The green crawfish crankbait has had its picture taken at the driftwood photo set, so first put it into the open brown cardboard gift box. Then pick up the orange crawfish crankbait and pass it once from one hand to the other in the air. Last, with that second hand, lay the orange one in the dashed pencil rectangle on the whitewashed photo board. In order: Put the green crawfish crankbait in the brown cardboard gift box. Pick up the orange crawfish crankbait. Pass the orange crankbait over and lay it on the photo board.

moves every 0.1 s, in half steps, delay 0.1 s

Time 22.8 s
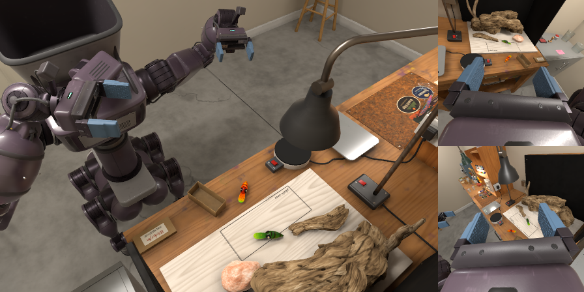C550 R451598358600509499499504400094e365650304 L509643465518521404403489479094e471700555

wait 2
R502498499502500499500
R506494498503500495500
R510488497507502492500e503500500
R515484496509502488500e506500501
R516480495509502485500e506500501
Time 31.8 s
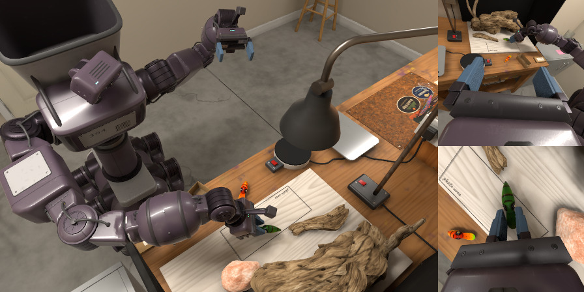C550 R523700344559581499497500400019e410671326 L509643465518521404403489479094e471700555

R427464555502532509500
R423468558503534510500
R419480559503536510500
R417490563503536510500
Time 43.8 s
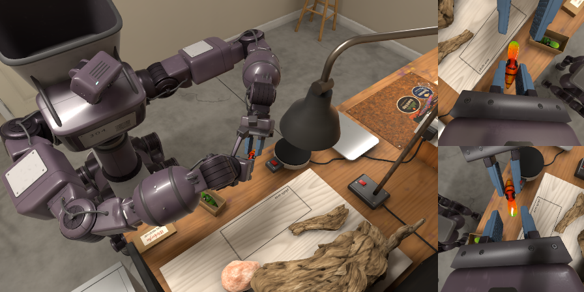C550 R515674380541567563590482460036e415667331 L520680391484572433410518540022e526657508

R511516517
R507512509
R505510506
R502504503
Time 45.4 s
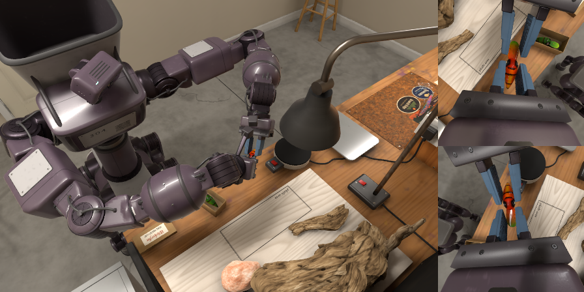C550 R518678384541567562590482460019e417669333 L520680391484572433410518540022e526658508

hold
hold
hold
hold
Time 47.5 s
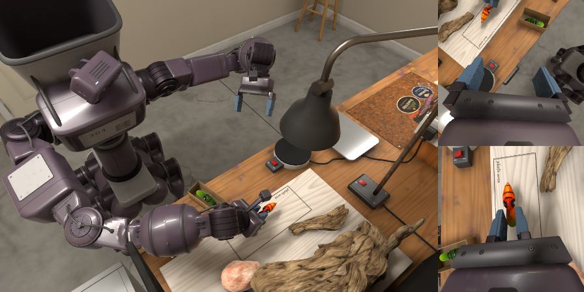C550 R527704352559568545561499421019e412680330 L521665421484572432410517540094e518683521

R501530494
R500522500
R500514500
R500508500
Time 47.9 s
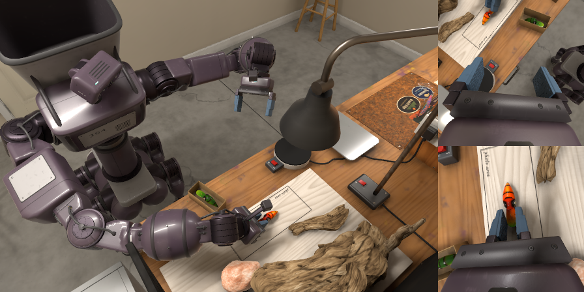C550 R527709351560568543559500419019e412682331 L521665421484572432410517540094e518683521

hold
hold
hold
hold
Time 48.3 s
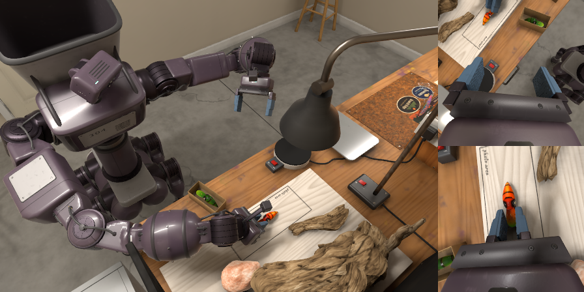C550 R527710351560568543559500419019e412682331 L521665421484572432410517540094e518683521

R500500500500500500519
hold
hold
hold
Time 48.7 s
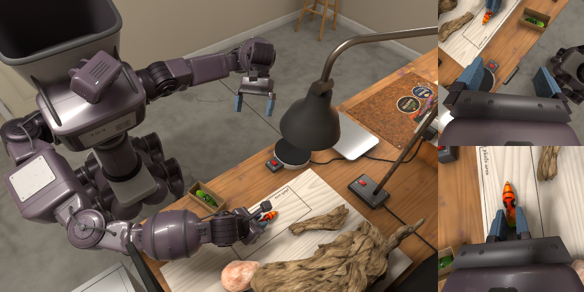C550 R527710351560568543559500419023e412682331 L521666421484572432410517540094e518683521

hold
hold
R499496498
R495488497
R491474495
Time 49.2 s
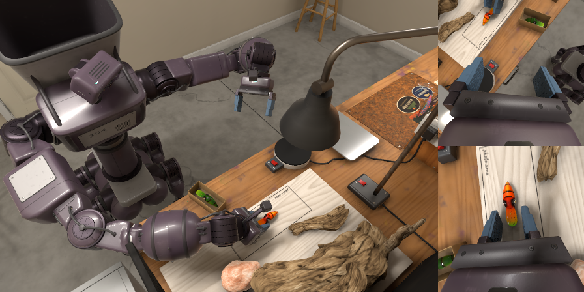C550 R527709350560568543559500419038e412682330 L521666421484572432410517540094e518683521

R484458492
R474442493500500500540
R463428496500500500540
R457422501500500500540
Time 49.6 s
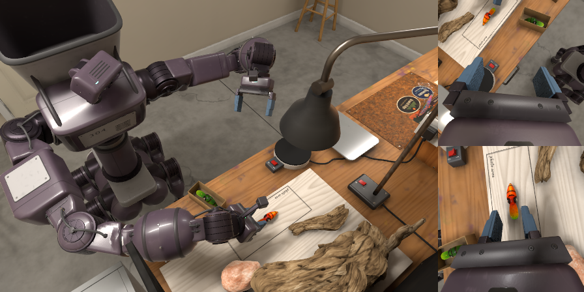C550 R523700349560568543558500419038e409678327 L521665421484572432410517540094e518683521

R455420505500500500540
R461432505501500502536
R472448504
R484472502
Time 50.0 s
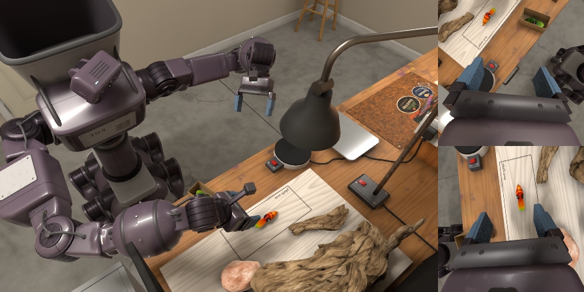C550 R514685350560568543558500419082e402671320 L521665421484572432410517540094e518683521

R493488501
hold
hold
hold
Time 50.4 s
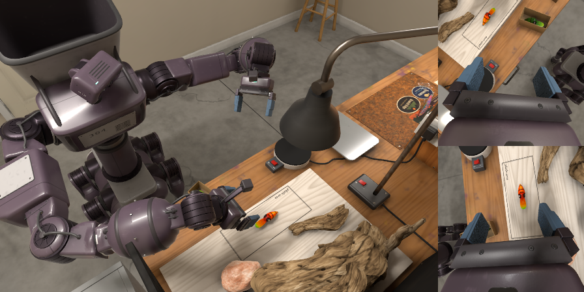C550 R513683350560568543558500419094e400669318 L521666421484572432410517540094e518683521

hold
hold
hold
hold
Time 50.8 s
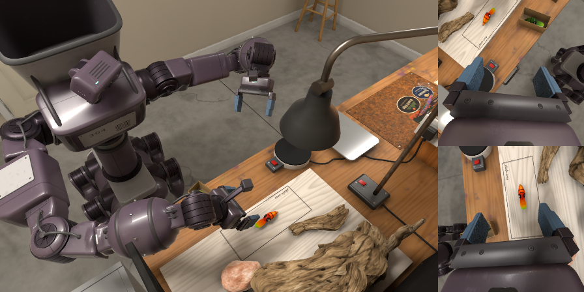C550 R513683350560568543558500419094e400669318 L521665421484572432410517540094e518683521

hold
hold
hold
hold
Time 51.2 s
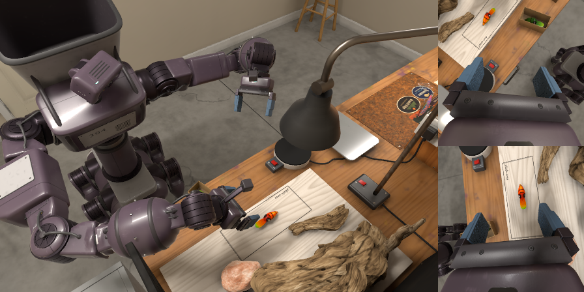C550 R513683350560568543558500419094e400669318 L521665421484572432410517540094e518683521

done
